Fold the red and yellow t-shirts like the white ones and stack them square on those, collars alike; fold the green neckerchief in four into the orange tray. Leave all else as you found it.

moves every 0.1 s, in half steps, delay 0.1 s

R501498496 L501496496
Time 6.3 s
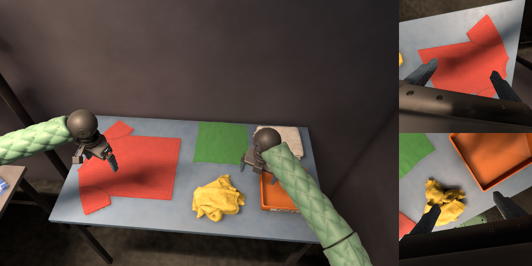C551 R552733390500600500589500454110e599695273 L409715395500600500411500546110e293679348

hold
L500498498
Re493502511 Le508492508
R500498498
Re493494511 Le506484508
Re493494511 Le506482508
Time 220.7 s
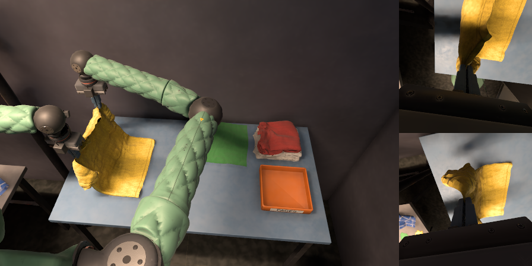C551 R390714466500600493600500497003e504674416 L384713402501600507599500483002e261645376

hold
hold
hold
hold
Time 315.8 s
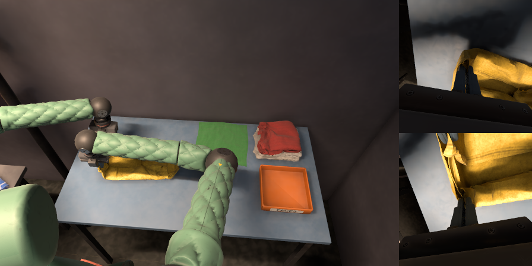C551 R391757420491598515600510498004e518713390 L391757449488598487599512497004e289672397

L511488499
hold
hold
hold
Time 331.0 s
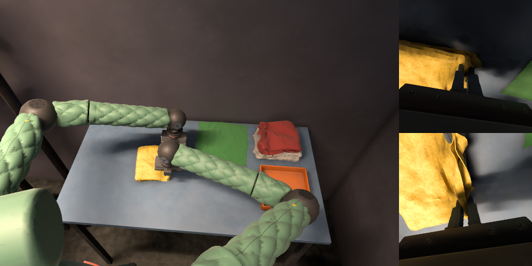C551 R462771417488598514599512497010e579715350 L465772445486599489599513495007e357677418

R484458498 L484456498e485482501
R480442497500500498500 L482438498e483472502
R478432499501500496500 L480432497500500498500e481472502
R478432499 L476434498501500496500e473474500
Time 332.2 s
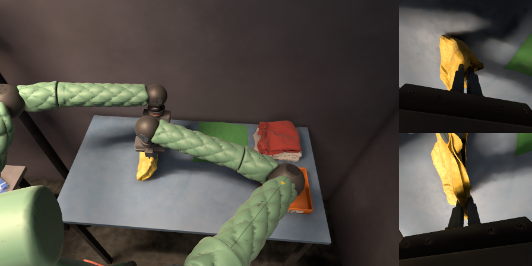C551 R449738418493599513600507497009e568703367 L451738446492599488600508496007e336658417

R502432500 L500434500e502480500
R504436501501500496500 L501434502499500498500e504474499
R506434501501500496500 L503432503499500496500e506476499
R508438502499500496500e496466517 L505436503499498496500e506486499
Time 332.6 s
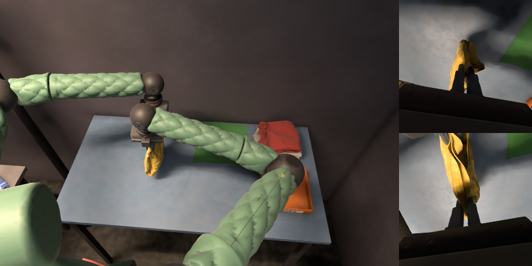C551 R449723419496599513600505497009e567695371 L451724447494599488600506496007e335651416

R514428510499500496500e509426513 L513430507499498496500e515480499
R521438507499500496500e515426506 L519440507499500496500e524486504
R531442510499500496500e517450498 L528444511501500496500e532490506
R534452511e516470492 L534450512501498496500e540490506
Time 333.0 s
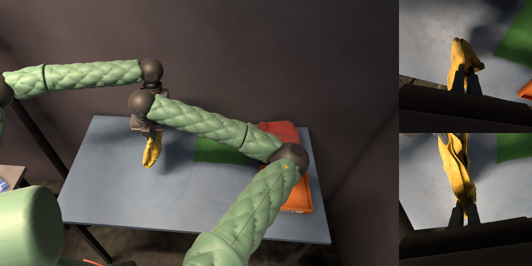C551 R452712420498599512600502497009e569682373 L453712448497599487600503497007e336645416

R531464510500500498500e519474490 L531464510
R521476505501500496500e512474495 L521476505500500498500
R508488502e502484500 L508488502
R498494500 L498494500500500498500
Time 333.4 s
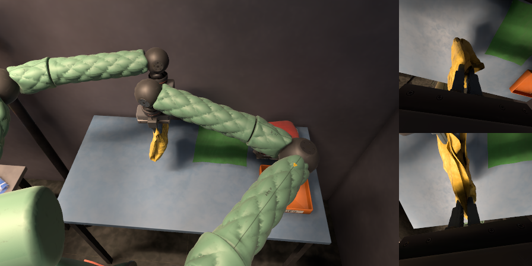C551 R459703422500599512600501497009e573675372 L460703451498599488600501498007e341642416

hold
L499496498
hold
hold
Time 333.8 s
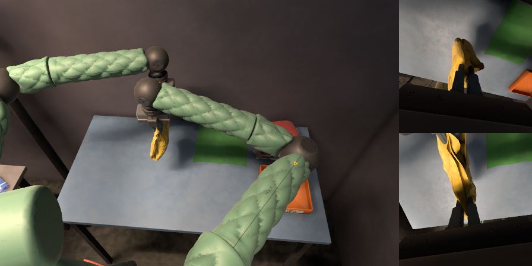C551 R459702423501599512600499497009e573674372 L460702451499599488600500497007e341642416

hold
L499498496
hold
hold
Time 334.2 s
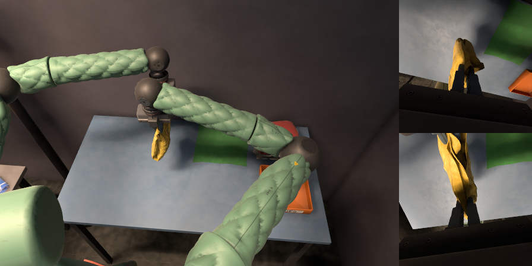C551 R460702423501599512600500497009e573674371 L461702451499599488600501497007e341642416

hold
hold
hold
hold
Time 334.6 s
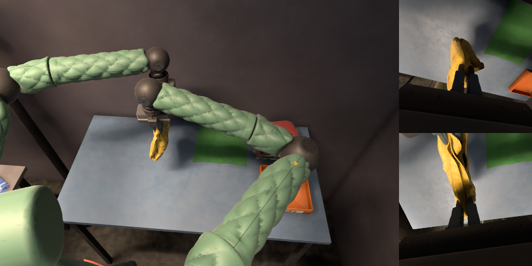C551 R459702423501599512600500497009e573674371 L461702451499599488600501497007e341642416

hold
hold
B501498496
B504492486
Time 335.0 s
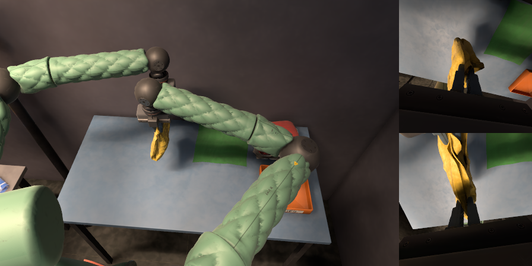C551 R459702423501599512600500497009e573674371 L461702451499599488600501497007e341642416

B509483472
B514475458
B518468446
B520463437
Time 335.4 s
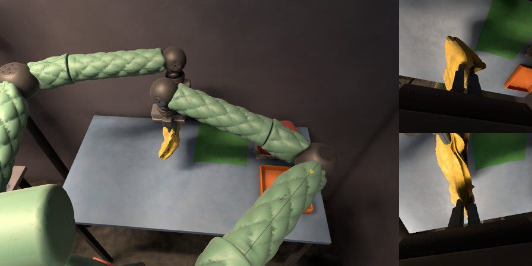C551 R478702422503599512599499489009e589674362 L481702450499599488599500490007e362642425

B521459432
B522457428
B521459430
L495494497 B520461434
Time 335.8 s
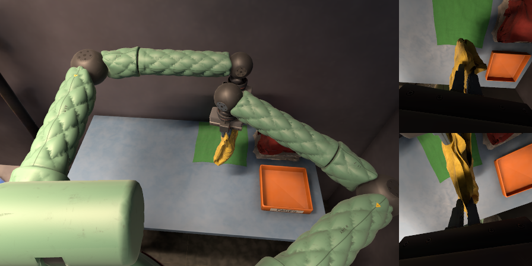C551 R528702414504599511595500470009e623674333 L538703440496599488596501470007e413642440

B517466443
B514473455
B511481467
B506490483
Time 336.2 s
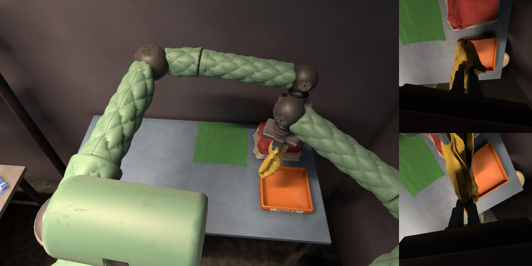C551 R569702398506599511589500454009e648674303 L583703423494599490589501454007e459642444

hold
hold
hold
hold
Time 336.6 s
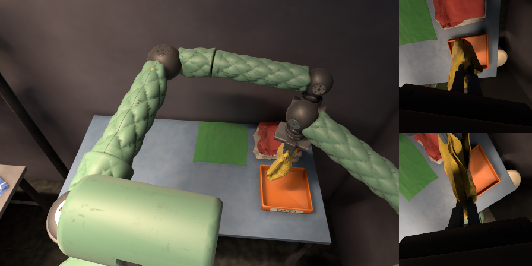C551 R574702396507599510588499452009e652673299 L589702420494599489588500452007e466642445

hold
hold
hold
hold
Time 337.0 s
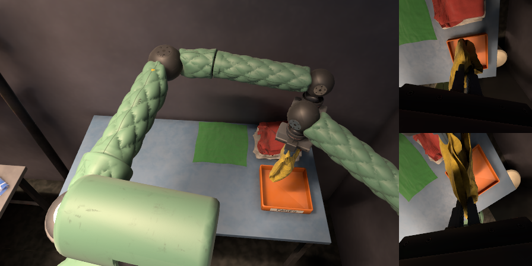C551 R576702395506599510587499452009e652674297 L590702419494599490588501452007e468642444

hold
hold
R510498511501500496500 L507496512501498496500
R523498524502496492500 L518494527504496491500
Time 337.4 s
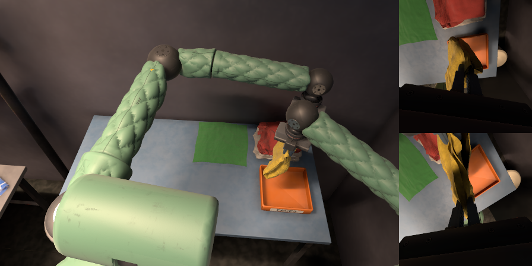C551 R575702395507599510588499452009e652674298 L589702420494599489588500452007e467642444

R534498537505494489500 L524494543506494485500
R537498544506492485500 L526494552506492483500e502510500
R539496549506490483500 L527494556509490482500
R539496549508490483500 L528492554511488482500
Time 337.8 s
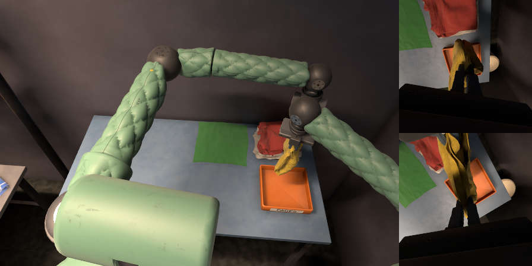C551 R581702401512598513589495455009e652672299 L594702426502600492589495455007e466643445

R539498549508488483500 L528494554511486482500
R539498549508486483500e494490515 L526496552511486480500
R539496551509486482500 L523496555511486480500
R537496552509486482500 L521496557511484480500e504514501
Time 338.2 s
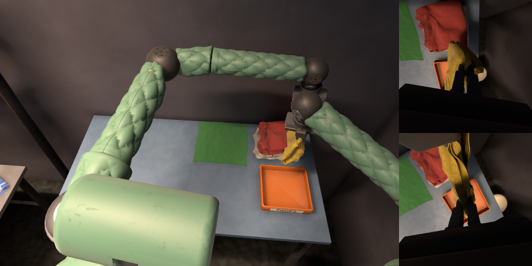C551 R590703413522596519592486463009e651670302 L601701439515599500592486463007e465644445

R533502551509484482500 L519500556513482481500e502512500
R533506551509482482500 L518502554513482481500e504516501
R533508549509480480500 L516506553513480481500e504518501
R530510546509480480500 L514508551513480481500
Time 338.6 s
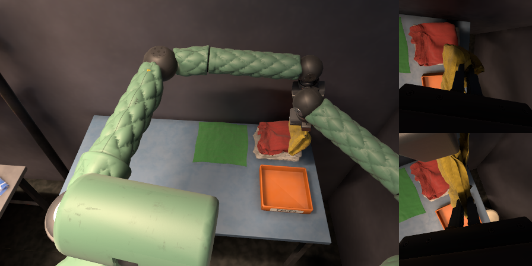C551 R600704425532590529593475474009e650668304 L606702452529595513593475474007e463644446

R526514544509482482500 L513510547513480481500
R524514543509482482500 L512512544514478479500
R523516541509480482500 L510514544514478479500
R520516536509480482500e496506507 L507514539513480481500
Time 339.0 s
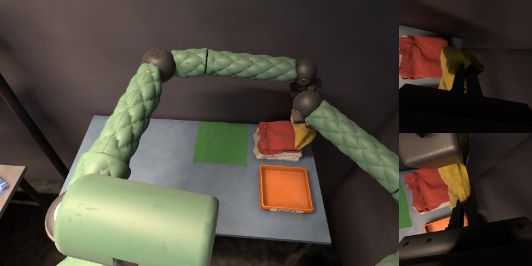C551 R607707436539583539592463485009e649668306 L610705463539588527592463486006e461647447

R514512528506484485500 L503510528510484486500
R506506518505490489500 L502506519507490489500
R501502506
R498498500500498498500 L498498501500498498500
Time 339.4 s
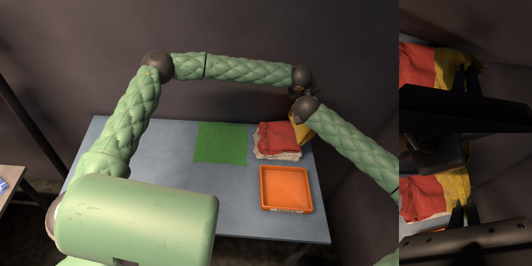C551 R611711442543577547589454493009e649668306 L612708470545581538589454494006e460649447

hold
hold
hold
R496498499
